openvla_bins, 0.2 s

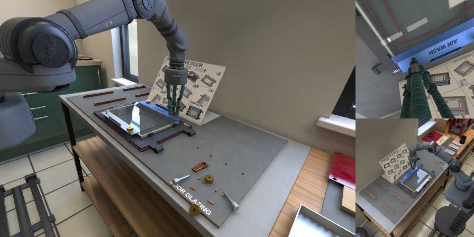R -19 -35 819, -7 90 43, -89 -25 39, 23. Base. Camera 385, 7 -90 -43

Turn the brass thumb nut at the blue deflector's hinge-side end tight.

128 128 128 130 100 115 76 128 128 128
